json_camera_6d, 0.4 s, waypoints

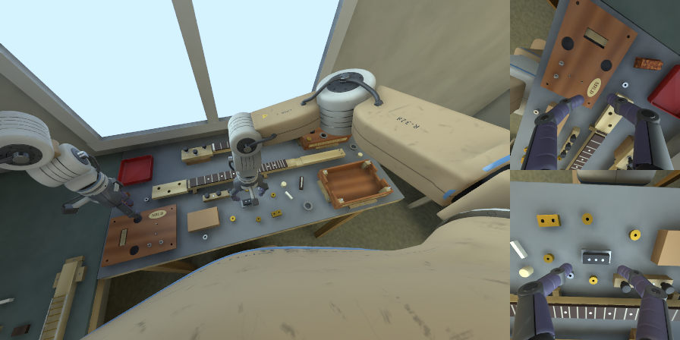R -21 95 622, 0 54 84, -97 20 -13, 69, tips 0 -43 146, 0 43 146. L -384 117 534, 0 54 84, -71 -60 38, 34, tips 0 26 146, 0 -25 147. Base. Head -14 57. Camera 645, 0 -54 -84
{"right": {"position": [-0.021, 0.095, 0.622], "rotation": [0.238, 0.819, -0.523, -0.971, 0.201, -0.128], "gripper": 0.069, "thumb": [0.000, -0.043, 0.146], "index": [0.000, 0.043, 0.146]}, "left": {"position": [-0.384, 0.117, 0.534], "rotation": [-0.708, 0.595, -0.382, -0.707, -0.598, 0.378], "gripper": 0.034, "thumb": [0.000, 0.026, 0.146], "index": [0.000, -0.025, 0.147]}, "base": [0.000, 0.000, 0.000], "head": [-0.250, 1.000]}

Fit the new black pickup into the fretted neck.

{"right": {"position": [-0.022, 0.112, 0.645], "rotation": [0.238, 0.818, -0.523, -0.971, 0.201, -0.128], "gripper": 0.070, "thumb": [0.000, -0.043, 0.146], "index": [0.000, 0.043, 0.146]}, "left": {"position": [-0.384, 0.117, 0.534], "rotation": [-0.708, 0.594, -0.383, -0.707, -0.598, 0.378], "gripper": 0.034, "thumb": [0.000, 0.026, 0.146], "index": [0.000, -0.025, 0.147]}, "base": [0.000, 0.000, 0.000], "head": [-0.249, 1.000]}
